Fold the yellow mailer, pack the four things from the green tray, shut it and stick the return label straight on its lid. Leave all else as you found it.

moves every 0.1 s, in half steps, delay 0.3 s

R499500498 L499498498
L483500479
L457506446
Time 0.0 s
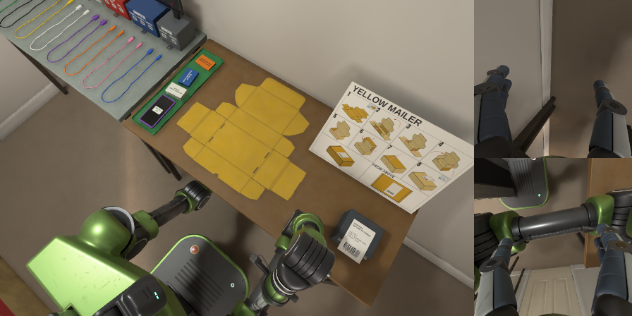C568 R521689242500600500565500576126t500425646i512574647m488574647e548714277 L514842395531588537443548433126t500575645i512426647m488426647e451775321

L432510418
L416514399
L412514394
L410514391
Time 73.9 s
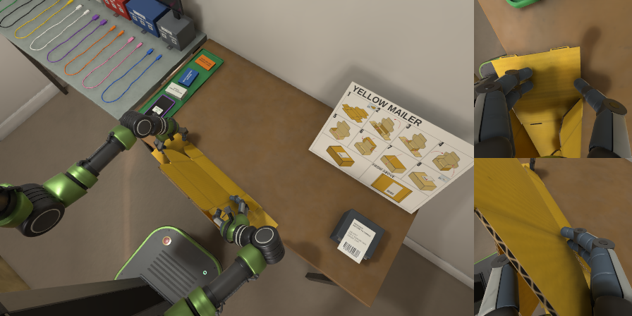C568 R489716299477563574591487539032t500476646i512521646m488530648e454658211 L435732362500600500584500554065t500542646i512460646m488461646e373658284

Rm500480495 Lt500500501
Rm500479495
Rm500478494
Rm500477493
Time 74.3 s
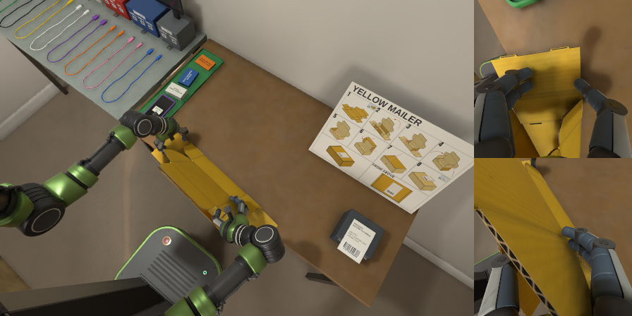C568 R489717298476564573591489540033t500476646i512522647m488531648e454658211 L435732363500600500584501554065t500542645i512460647m488461647e373658284

Rm500476493 Lt500499500
Rm500475493
Rm500475492 Li500498501
Rm500475492
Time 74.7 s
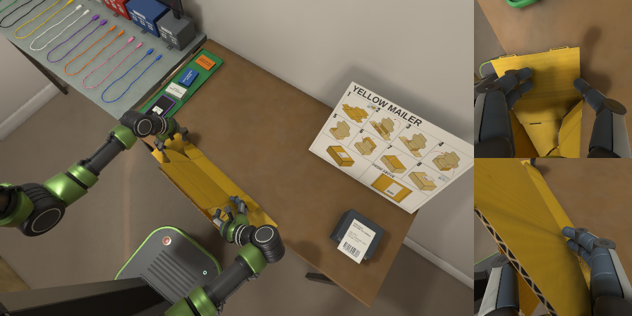C568 R489717299477564573591489539033t500476646i512522647m488529648e454658211 L435732363500600500584500554065t500542646i512460647m488460647e373658284

Rm500475491 Lm500503500
Rm500475491
Rm500474491 Li500499500
Rm500474490
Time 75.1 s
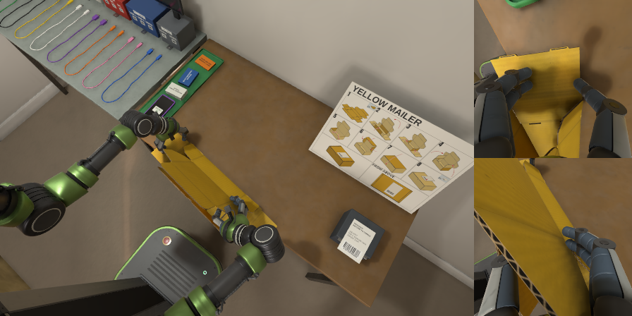C568 R489717299477565573591488539031t500476646i512522647m488526647e454658211 L436732363499600500584501554065t500541645i512459647m488460647e373658284

Rm500474490
Rm500474490 Lt500499500
Rm500473490 Li500500501
Rm500473489
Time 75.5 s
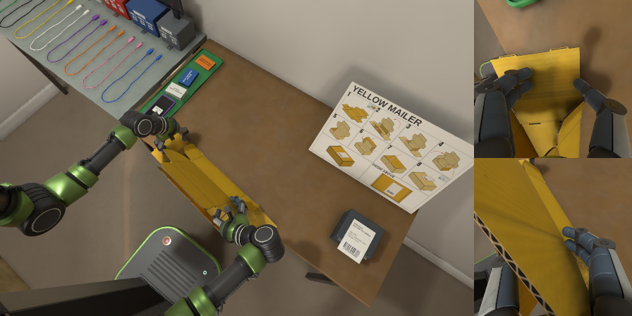C568 R489717299477565572591488539031t500476646i512522647m488525647e454658211 L436732363500600500584500554065t500541645i512459646m488460646e373658284

hold
Lt500498501
hold
Rm500474489 Lm500504501
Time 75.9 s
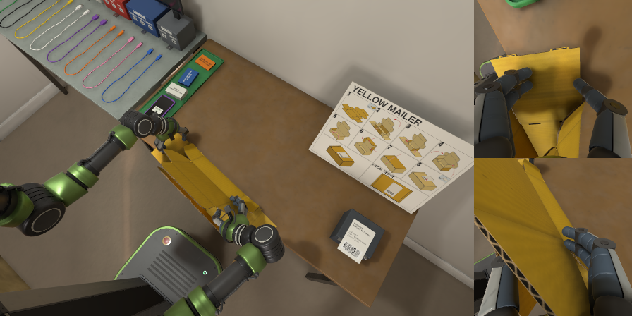C568 R489717298478565572591488539030t500476646i512522647m488524647e454658211 L435732363500600500584501554065t500541645i512460646m488460646e373658284

Li500501501
Rm500474488
hold
Rm500474488
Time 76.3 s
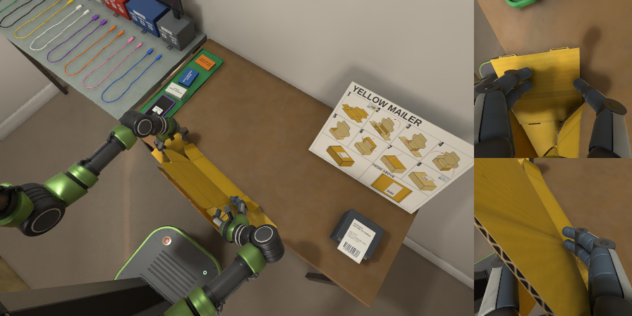C568 R489717298478565572591488539030t500476646i512522647m488523647e454658211 L436732363500600500584500554064t500541646i512459647m488460647e373658284

Rm500480491
Rm500485494
Rm500486495
Rm500488496
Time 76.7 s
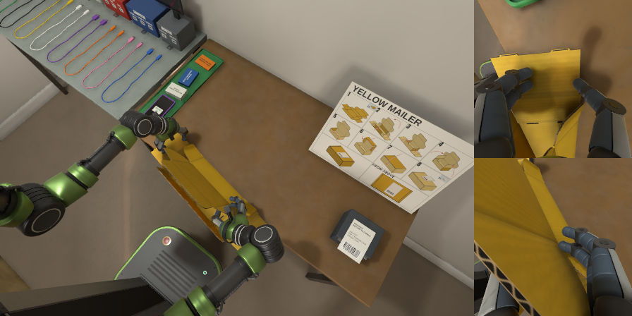C568 R489717298477565572591489539025t500476646i512522647m488514643e454658211 L435732363500600500584500554064t500541646i512460647m488460647e373658284

Rm500490497 Li500501500
R496506499m500491498
Rm500492498
Rm500494499
Rm500495499 Lm500505500
Rm500496500 Lt500498500
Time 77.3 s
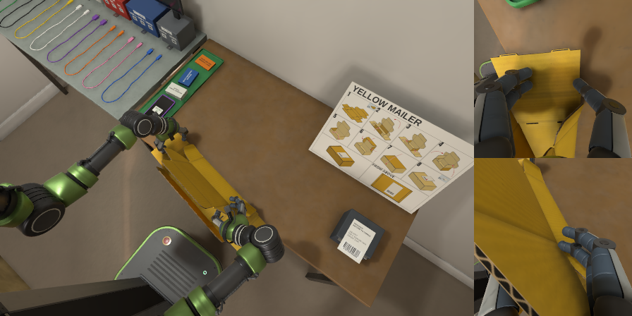C568 R489717298477566572591489539025t500476646i512522647m488514644e454658211 L435732363500600500584500554064t500541646i512460647m488460647e373658284

R499504502502500501500m500497500
R507492510522500490500m500498500 Li500501501
R517480519545500481500m500499500 Lt500498500
R533472530567500484500
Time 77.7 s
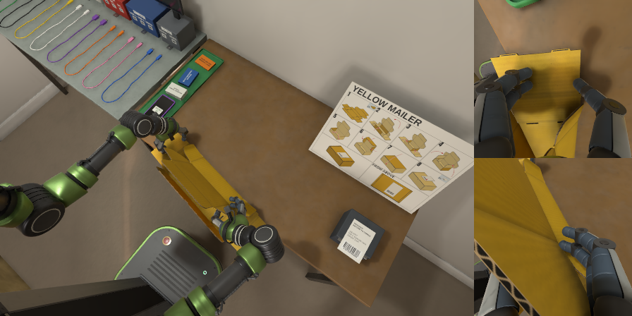C568 R489717298477566572591490539026t500476646i512522647m488516645e454658211 L435732363500600500584500554064t500541646i512460646m488460646e373658284

R545468538574500496500m500501500
R551468541561506519500
R548472543539516544500m500505501
R542476541516524563500m500505501
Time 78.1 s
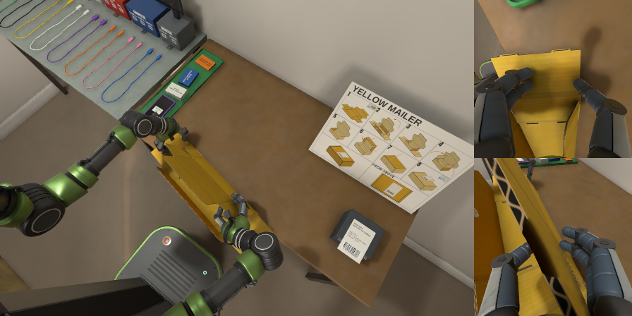C568 R491714301481548586590473535026t500476646i512522647m488517646e452658210 L435732363500600500584500554064t500541645i512460647m488460646e373658284

R538480542498528572500
R537484544483528576500
R539490546474528578500 Li500502500
R542496549468530576500
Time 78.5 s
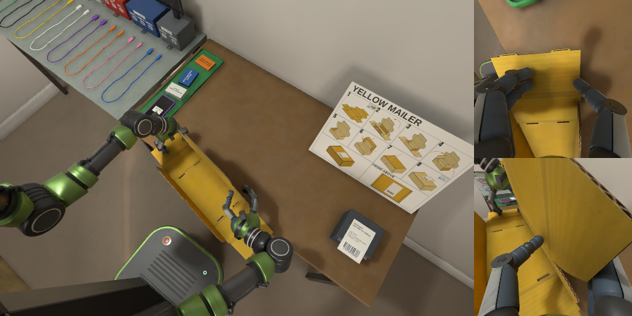C568 R500709309482524595598493521029t500476646i512523647m488521647e461658217 L435732363499600500584501554064t500541645i512460647m488460647e373658284

R540500549470530570500
R529502535478522550500
Li500502501
hold
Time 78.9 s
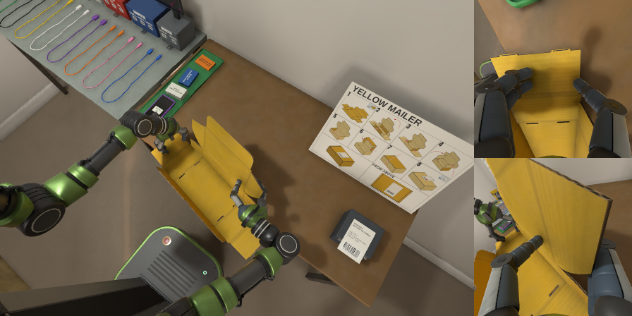C568 R506708315485530594595531505029t500476646i512523647m488522647e466658220 L435732363499600500584501554064t500541645i512460646m488460646e373658284

hold
R499500502 Lt500498501
hold
R500500500t500496500i500505500m500505500
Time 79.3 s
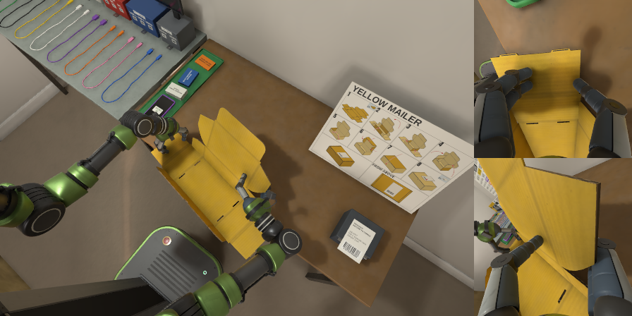C568 R509708318486534593588547496029t500476646i512523647m488522647e469658222 L435732363500600500584500554063t500541645i512460647m488460646e373658284

R505502491t500485499i500515499m500514500
R513506475t500481500i500522499m500518500
R528512452t500487500i500515500
R533522441497498495500i500506500
R521532456490488478500
R497544481482478460500i500499500 Lt500498500i500503500
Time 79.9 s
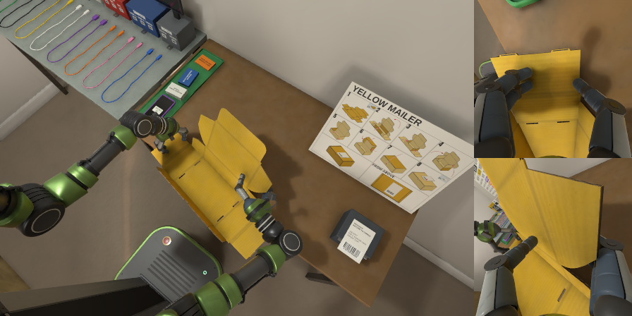C568 R510708316487534593588547496060t500461646i512539646m488536647e469658222 L435732363500600500584500554063t500541646i512460647m488460647e373658284

R479550500476468445500
R471552508474464439500
R470550510474462437500 Li500503501
R472548511475460435500 L495518495
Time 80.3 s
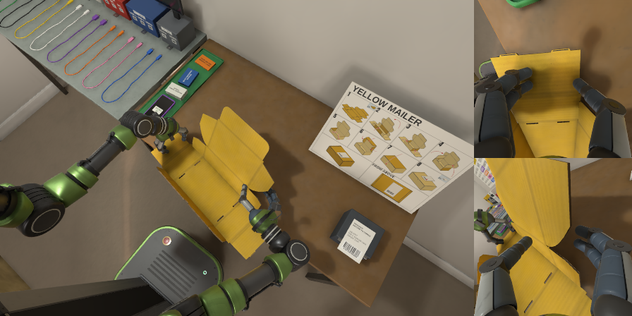C568 R513714310485541590594535500066t500458646i512542646m488541647e470658222 L435732363500600500584500554063t500541646i512460647m488460646e373658284

R474544511472460436500 L497512495m500504501
R480540513473462440500 L497506495
R494530515481474457500 L497504495
R507520519490484476500 Lm500503500
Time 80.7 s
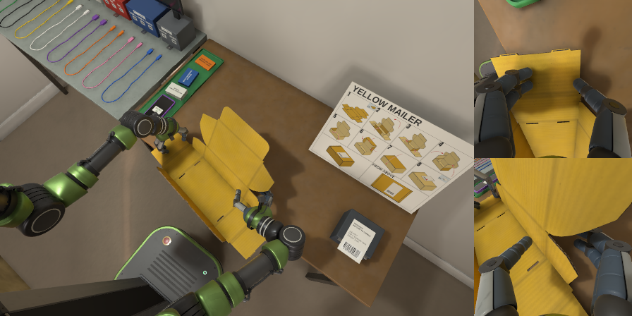C568 R508721311484556581599506515066t500458646i512541646m488541647e469658223 L435732363500600500584500554063t500541645i512460647m488461646e373658284

R515510519 L497504495500498500500i500502500
R516506517499496498500 L499506498
R517502521498494499500 L501506498500494500500m500501500
R520500526500492500500 L502504501500492500500i500501500m500499500
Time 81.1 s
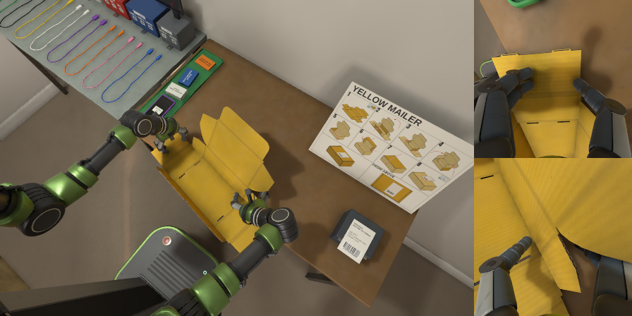C568 R507727313488569571593483532066t500458646i512541646m488541647e470658225 L435731362499600499584501554062t500541646i512461647m488462647e372659284

R523500536500488500500 L503504503500488500500
R525500543500486500500 L503504505500488500500
R528498549500486500500t500501500 L505506505500486500500i500501499m500499499
R527498551501486498500 L505504505500486500500i500500499m500499499
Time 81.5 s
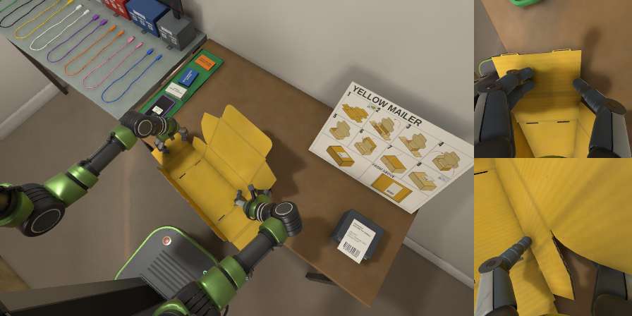C568 R510728316486569571592483535067t500457646i512541646m488541647e473657228 L435731362499600500583501556061t500540646i512461647m488463647e372658284

R524498546501486498500 L505504505500486500500m500498500
R520498539501488498500 L503504505500488500500t500502500i500499500
R515498529500490500500 L501504502499490502500
R509498521 Lt500503500
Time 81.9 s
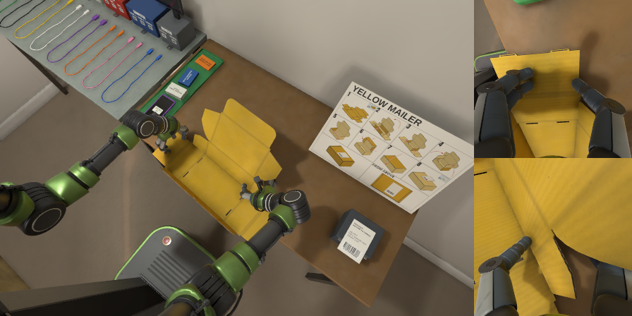C568 R515728324480569570589483542067t500458646i512541646m488541647e484652239 L436732364500600500577500563059t500538645i512462646m488462646e373658284

L498504499499496502500t500503500i500499500
Lt500504500
hold
hold
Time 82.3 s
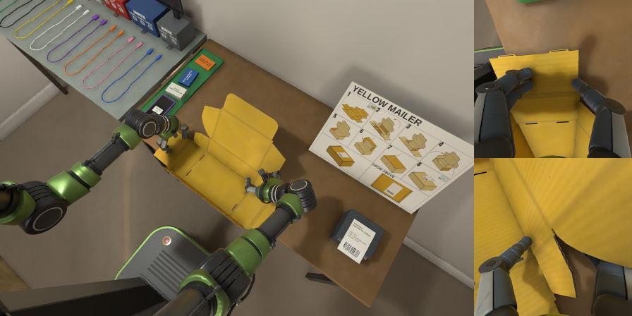C568 R517728329477569569587482547066t500458646i512541646m488541647e489649244 L437732364499600500574501567060t500538645i512461646m488461646e373658285

L499504498t500503501
R500500500 Lm500498500
Lt500499500
hold
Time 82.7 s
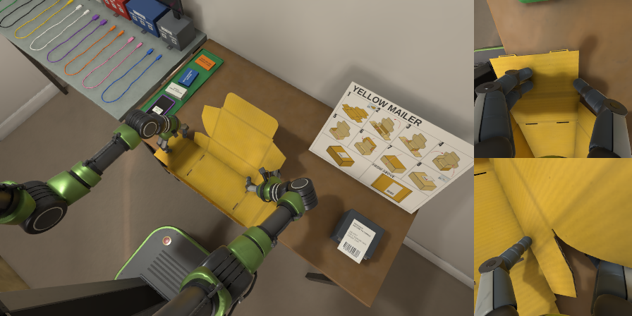C568 R517728330477569568587483547066t500458646i512541646m488541647e490649245 L437732365499600500574501568064t500542645i512460646m488461646e374658285

Lt500498500m500498501
hold
Lt500499500i500500501
hold
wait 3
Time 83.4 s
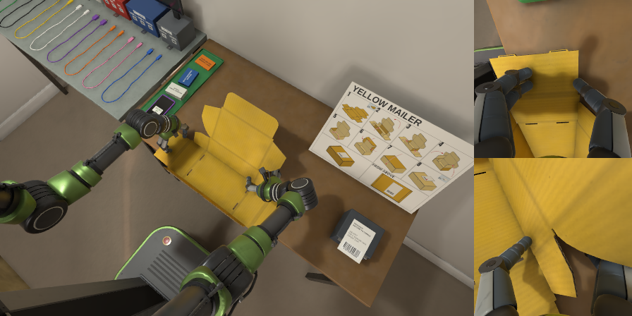C568 R517728330477569568587483547066t500458646i512541646m488541647e490649245 L437732365499600499574501568063t500541646i512460647m488461647e374658285

R499498498
hold
L497504497501500498500i500501500
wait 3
R496498491 L499488498
R495494482 L500476494500506500500
R500490477496500507500 L513470477504526501500
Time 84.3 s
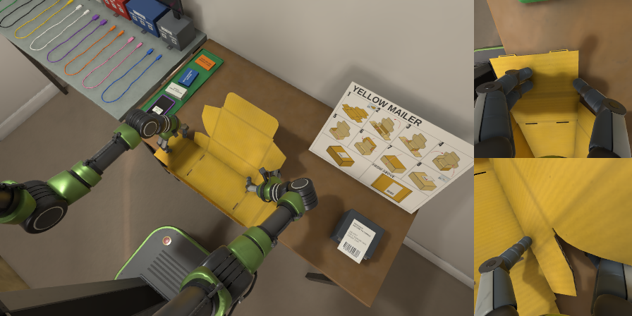C568 R517728329477569568587483547066t500458646i512541646m488541647e490649245 L437732365499600499573501568063t500541646i512460647m488461647e374658285

R507486475494502513500 L529474456508552502500m500501500
R513482477493502517500 L545482442511572505500i500499500
R513484477491502516500 L561488440513580504500
R510488478488500513500 L570492443515584504500
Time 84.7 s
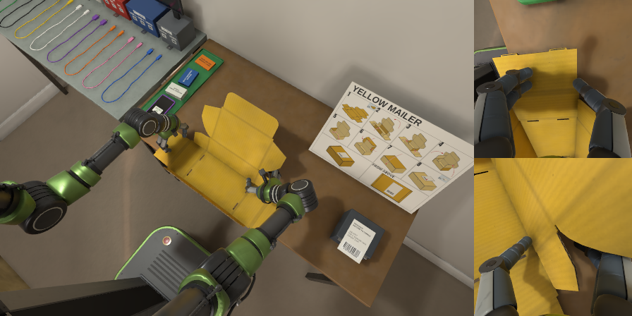C568 R517727328476569568587483547066t500458646i512541646m488541647e488650243 L437729364499600500576501565063t500541646i512461647m488459647e373658284

R510492480487500509500 L575494442518584503500
R507494481486500504500 L579496441518584503500
R503498482485500502500 L582496438520584502500
R501502484482500503500 L586498433521584500500
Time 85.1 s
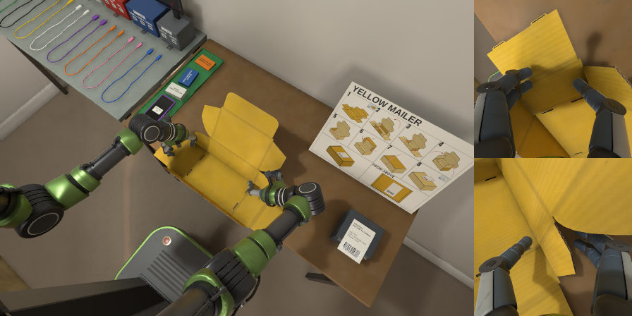C568 R519725324471570565588493547066t500458646i512541646m488541647e492648244 L446727355497600507595500530063t500541646i512460647m488460647e372658283

R499506483480498505500 L587502429521584500500
R497508482481496509500 L586508423521582500500
R494508484482494512500 L583512422521578500500
R495504488487496511500 L561518440515558498500
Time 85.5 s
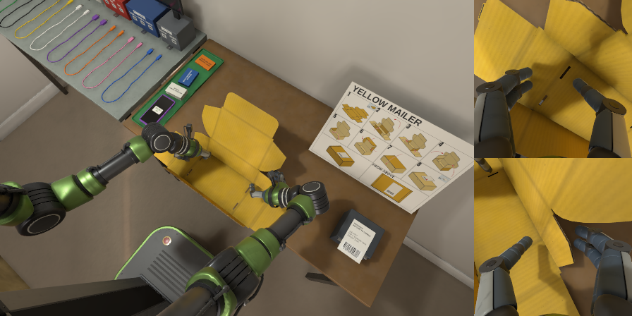C568 R520725321469575558588500547066t500458646i512541646m488541647e494647245 L460726344503598521598502479063t500541646i512460647m488460647e375658284

L533524464
L511532484
L502532494
L499524498
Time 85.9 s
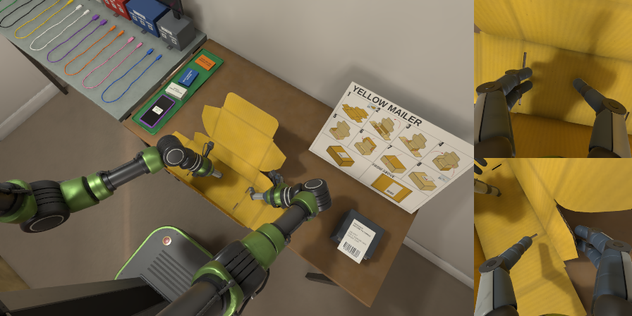C568 R520727319464578551587509549066t500458646i512541646m488541647e497645248 L472728334511595528584506445063t500541646i512460647m488460647e377658285

Lt500502501
Lt500503501m500501500
Lt500504501
R500500500 Lm500502500
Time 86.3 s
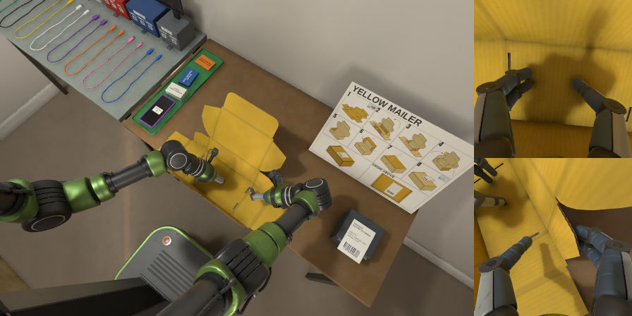C568 R519726318463578550587510549066t500458646i512541646m488541647e498644249 L474731332515595528580505440061t500538645i512460647m488459647e379658286

Lt500505501
Lt500506501m500503500
R497498497502504501500
R486492482507522506500 Lt500507502m500503501
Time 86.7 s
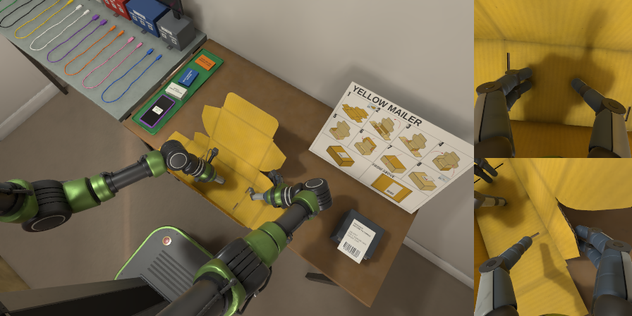C568 R519726318463578550587510549066t500458646i512541646m488541647e498644249 L474731332515595528580505440061t500538645i512460647m488459646e379658286

R469484462511542512500 Lm500504501
R446478447513558520500 Lt500508502
R427474448511566528500
R417478464505570541500 Lt500509501
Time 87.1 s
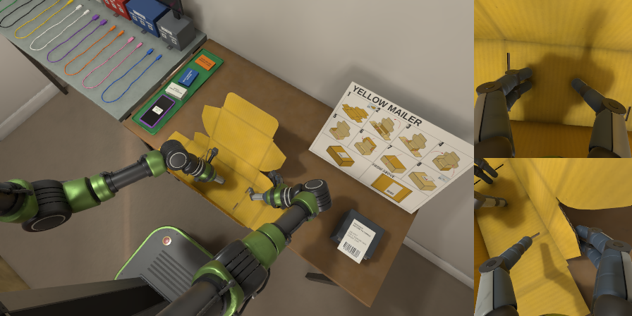C568 R519726318464578551588510546066t500458646i512541646m488541647e496645247 L474731332515595527580504440062t500538645i512460647m488459646e379658286

R415484484500570552500
R423492507495568561500m500498500 Lt500510501
R432496527494568567500 Lm500504501
R444498542494570567500m500497500
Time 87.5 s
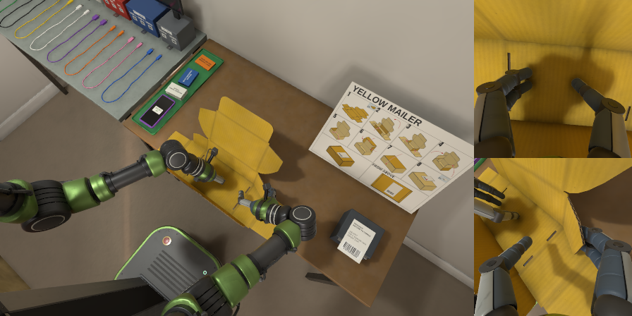C568 R508722310475570567596524511067t500458646i512542646m488543647e473657226 L474731332516595528580504440062t500539646i512460647m488460647e379658286

R457500556497572562500i500499500 Lt500510501
R467500572500574550500 Lm500504500
R476502578502572536500m500500499 Lt500511500
R485504560500554523500i500498500m500501500
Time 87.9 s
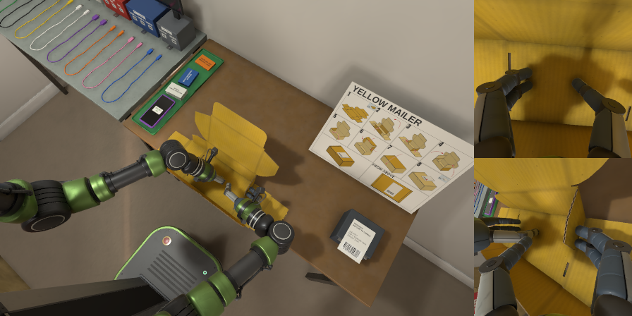C568 R498721314478565573584551480067t500458646i512542646m488542647e465658220 L474731332515595528580504440062t500539646i512460647m488460647e379658286

Rm500501500
Lt500511501
R501502504
Lm500502501
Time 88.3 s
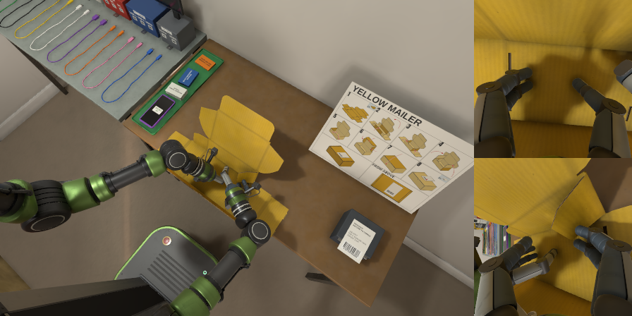C568 R494721325492561579558567454066t500458646i512542646m488540646e460658216 L474731333515595528580505440062t500540645i512460647m488461647e379658286

hold
R501500496500496500500i500499501
R506500473502478494500 Lt500512501
R513498446501456488500 Lm500502500
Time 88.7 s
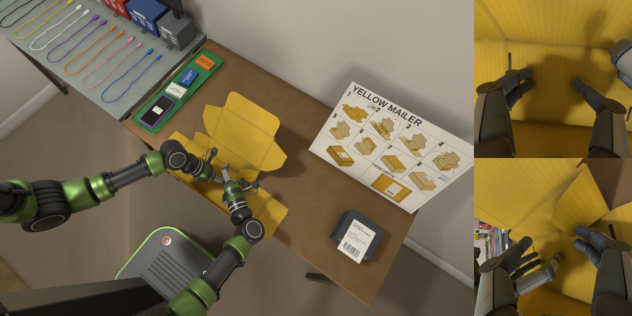C568 R494722327496561579554568450066t500458646i512541646m488541647e459658215 L474731333515595528580505440062t500540645i512460647m488461647e379658286

R519500433500442477500
R525502434499438466500 Lt500512500
R531504442502438457500
R537502450503440451500i500501499 Lm500501500
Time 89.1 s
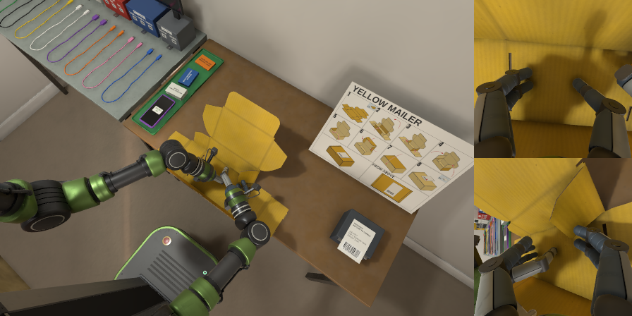C568 R495721322488561578562566458065t500458646i512540647m488541647e460658216 L474731333515595528580505440062t500540646i512460647m488461647e379658286

R545502459505444447500
R548498464508446444500 Lm500501501
R536480454513452439500
R516460438520456435500 Lt500512501
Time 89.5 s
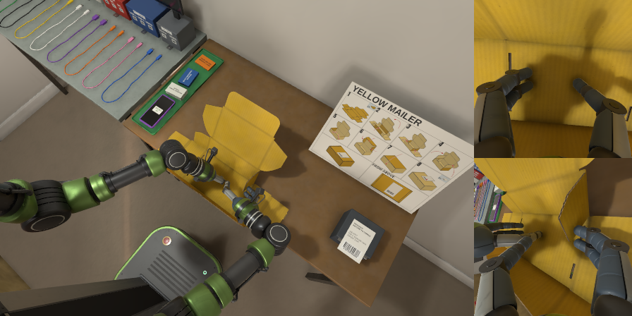C568 R500722312477565573588546487066t500458646i512540647m488541647e466658221 L474731333515595528580504440063t500540645i512460647m488461646e378658286

R495444424525460432500
R481440420528460431500
R477444421528460431500
R475454426525456432500
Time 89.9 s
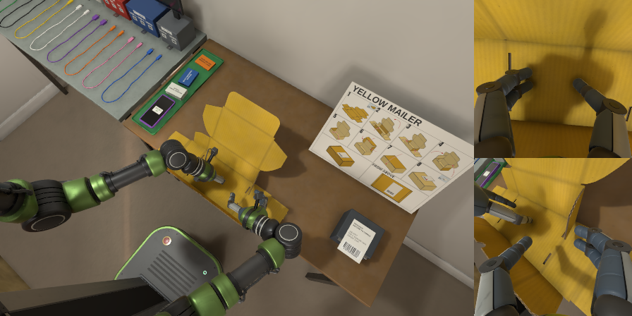C568 R503717303482565574598513513066t500458646i512541646m488541647e463658218 L474731333515595528580505440063t500540645i512460647m488461646e378658286

R476468431521454433500 Lm500501501
R478482438517450432500
R482502447512446435500 Lm500500501
R487518457507444438500
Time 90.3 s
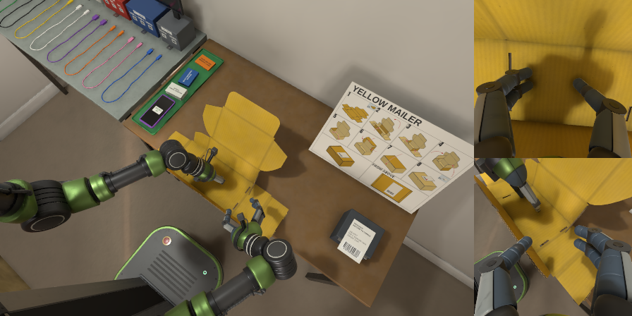C568 R500709291488560579590473534066t500458646i512541646m488541647e449658210 L474731333515595528580504440063t500541646i512460647m488461647e379658286

R493538473502440440500
R497550487497436443500
R502560509496434447500
R505562526495436451500
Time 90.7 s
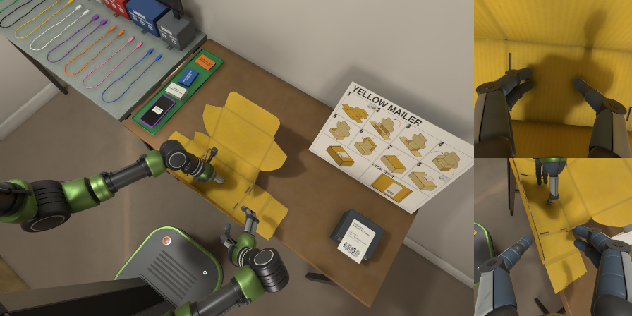C568 R497710284486559579566446552066t500458646i512541646m488541647e444657206 L474731333515595528580505440063t500541646i512460647m488461647e379658286

R505548526495452465500
R503528518
hold
R501504502499496498500
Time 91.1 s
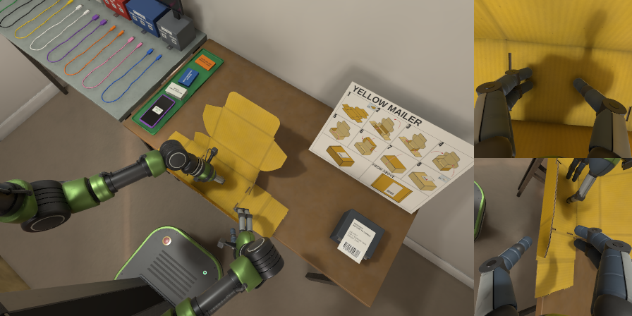C568 R497720286476567571522433571066t500458646i512541646m488541647e448657206 L474731333515595528580505440064t500541646i512460647m488461647e379658286

Lm500499500
hold
R503500503 Lt500511500
R520492516502498501500
